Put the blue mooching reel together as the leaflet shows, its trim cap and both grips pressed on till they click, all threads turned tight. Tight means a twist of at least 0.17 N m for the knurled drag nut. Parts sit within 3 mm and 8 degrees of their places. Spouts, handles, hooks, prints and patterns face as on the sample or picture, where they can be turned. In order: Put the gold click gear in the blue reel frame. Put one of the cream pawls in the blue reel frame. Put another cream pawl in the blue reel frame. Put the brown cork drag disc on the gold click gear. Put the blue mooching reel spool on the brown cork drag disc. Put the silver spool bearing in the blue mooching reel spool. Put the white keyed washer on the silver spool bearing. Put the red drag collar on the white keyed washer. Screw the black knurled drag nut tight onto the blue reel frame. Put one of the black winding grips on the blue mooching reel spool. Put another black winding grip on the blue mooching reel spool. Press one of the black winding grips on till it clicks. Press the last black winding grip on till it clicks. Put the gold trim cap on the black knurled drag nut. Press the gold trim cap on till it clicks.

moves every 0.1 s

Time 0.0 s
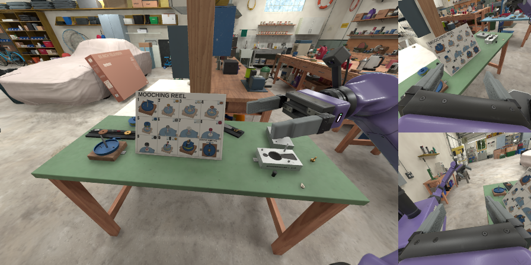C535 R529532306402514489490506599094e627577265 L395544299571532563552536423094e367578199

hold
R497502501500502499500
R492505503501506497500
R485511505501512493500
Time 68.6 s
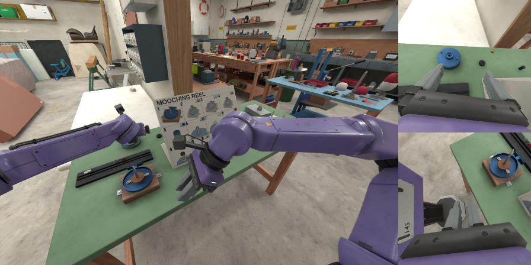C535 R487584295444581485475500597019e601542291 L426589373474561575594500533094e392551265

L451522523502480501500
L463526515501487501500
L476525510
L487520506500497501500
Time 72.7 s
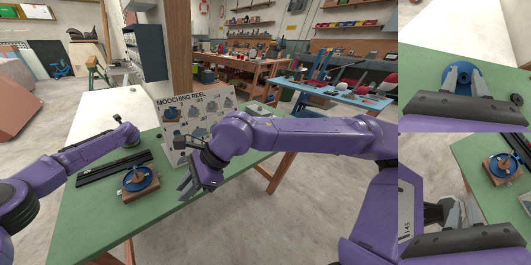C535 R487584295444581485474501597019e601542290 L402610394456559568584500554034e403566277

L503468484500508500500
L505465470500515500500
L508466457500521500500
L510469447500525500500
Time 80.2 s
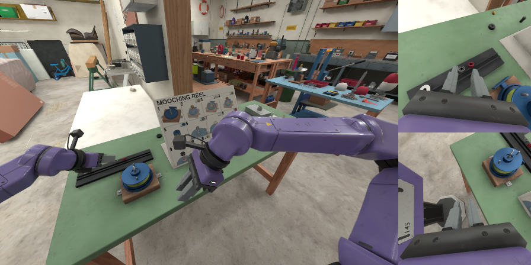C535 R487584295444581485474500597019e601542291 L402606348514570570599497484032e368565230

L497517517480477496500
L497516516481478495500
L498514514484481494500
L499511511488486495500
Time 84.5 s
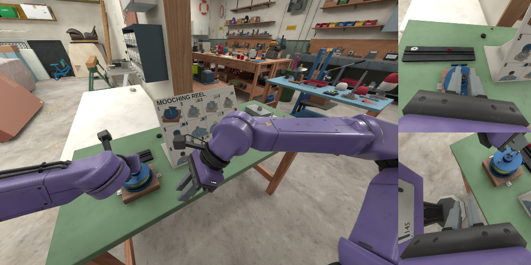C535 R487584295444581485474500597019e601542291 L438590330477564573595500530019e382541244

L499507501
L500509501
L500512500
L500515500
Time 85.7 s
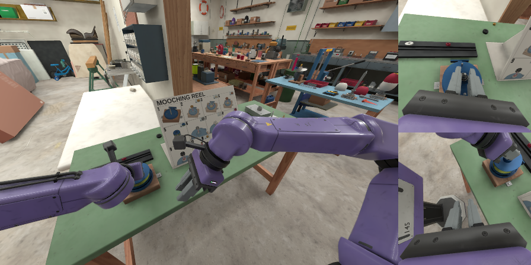C535 R487584295443581485474500597019e601542291 L438598330477563574595500530019e381544246

L499503501499499500510
hold
hold
hold
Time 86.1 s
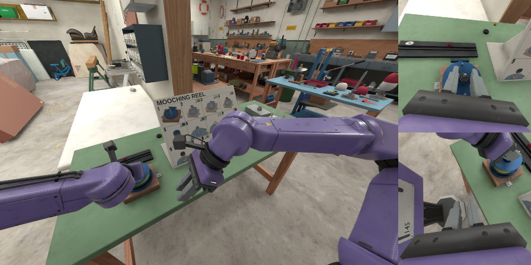C535 R487584295444581485474500597019e601542291 L438598330476563574595500531029e382544247

L500499499499500500500
L501493497
L498484494
L492474491
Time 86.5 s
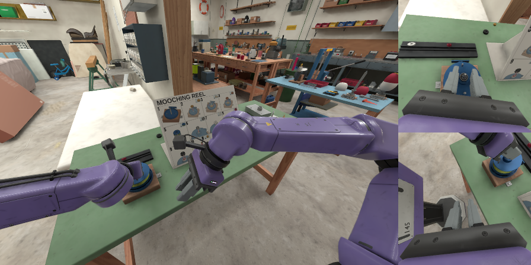C535 R487584295444581485474501597019e601542291 L438595328476564573595500531029e382543245

L478474491500500500524
L459480495
L444491499
L437500502
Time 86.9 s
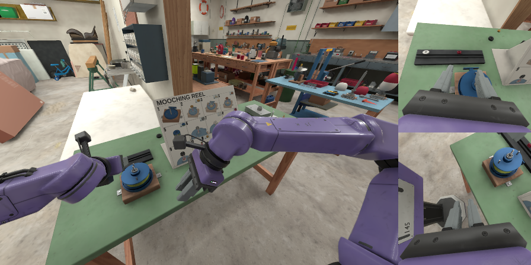C535 R487584295443581485474500597019e601542291 L423589327476564573595500531053e375547233

L436507503499500500500
L437511504
L438515505
L439519505
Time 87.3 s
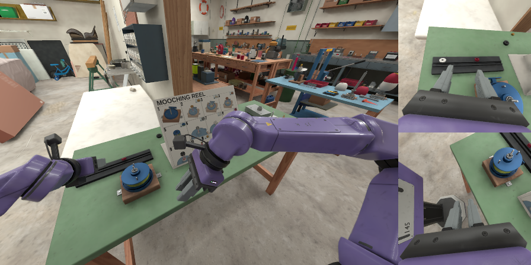C535 R487584295443581485474500597019e601542291 L404592329477565573595500530053e368559220

L442522505
L449523506
L462522506
L475519506
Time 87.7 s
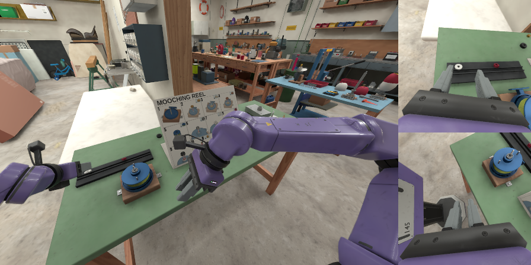C535 R487584295444581485474500597019e601542291 L385601331477565573595500530053e366568214

L487515505
L493509504
L498505503
hold
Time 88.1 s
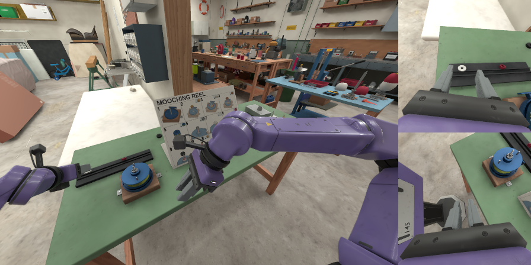C535 R487584295444581485474500597019e601542291 L382604332476564573595500531053e366569214

hold
hold
L499501502498499499486
L498504504496498498500
L496507507493497497500
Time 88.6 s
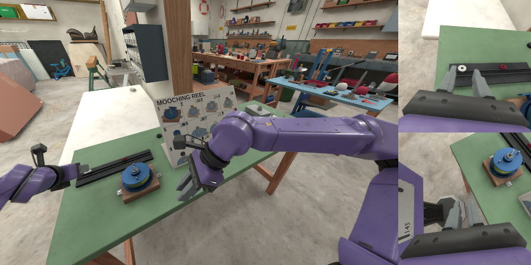C535 R487584295444581485474500597019e601542291 L382605333476566571595500532039e366568215

L495511510490497496500
L493514513487495494500
L492516515485494492500
L493515515485494492500
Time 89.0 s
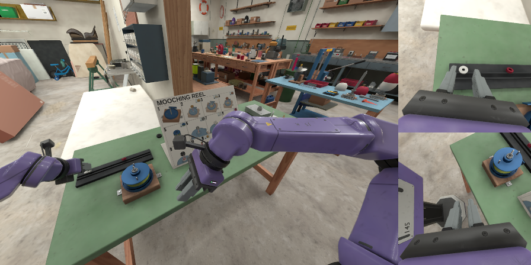C535 R487584295444581485474500597019e601542291 L379610337477577560593499537039e368562224

L494513513488496493500
L496511510491497495500
L496509507493497496500
L497508505495498498500
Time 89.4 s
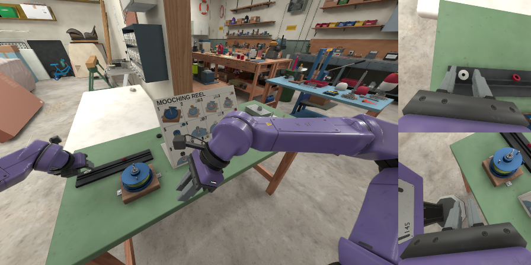C535 R487584295444581485474500597019e601542291 L378614341481586548591497541039e370558233

L498507503
L499506502
L499503501
hold
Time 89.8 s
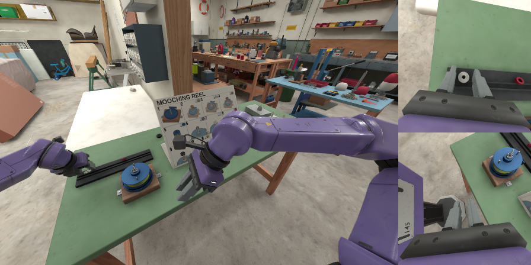C535 R487584295444581485474500597019e601542291 L377616342481587546591498542039e371558235

hold
L500500500500500500478
hold
hold
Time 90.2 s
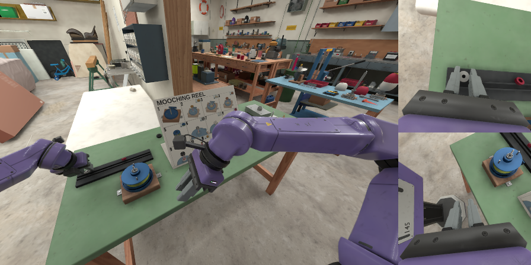C535 R487584295444581485474500597019e601542291 L377616342481587546591497542023e371558235

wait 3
L500494500500500500490
L502486499
L507476498501499500500
L516471496502499501500
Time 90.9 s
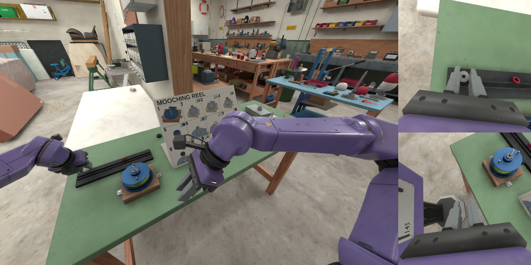C535 R487584295444581485474500597019e601542291 L378612342481587546591497542023e371557235

L530470492504499502500
L542471489506498504500
L551474487507498504500
L555477486507498504500e505488501
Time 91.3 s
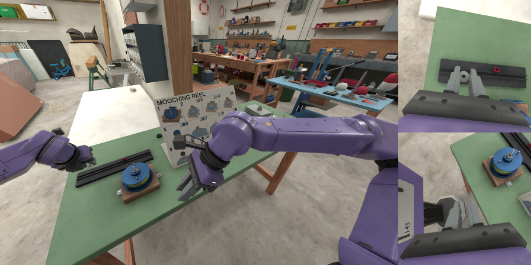C535 R487584295444581485474500597019e601542291 L390602339477583551590498544023e372553233

L557480485507498504500
L557481485507497505500
L557482485508497505500
L557482485508498505500
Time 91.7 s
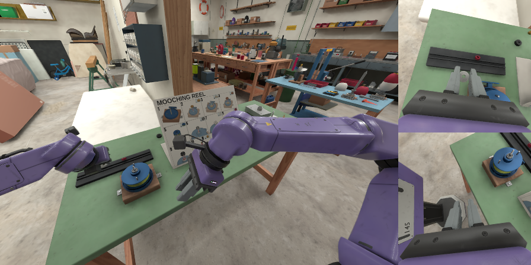C535 R487584295444581485474500597019e601542291 L410595333470576557588499547023e376546235

L557483485508498505500
L556484485507498505500
L552486486506498504500
L546489488506498504500
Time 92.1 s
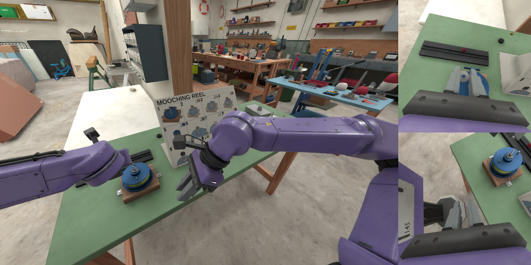C535 R487584295444581485474500597019e601542291 L430589328464569563587500549023e384537242

L535493491505498503500
L524498493
L513502496502500501500
L506504498
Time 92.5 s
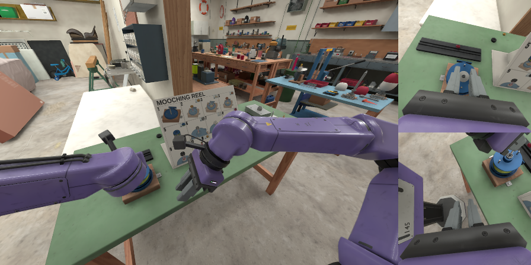C535 R487584295444581485474500597019e600542291 L440588325461565566586500551023e391532247

hold
hold
hold
L497501504
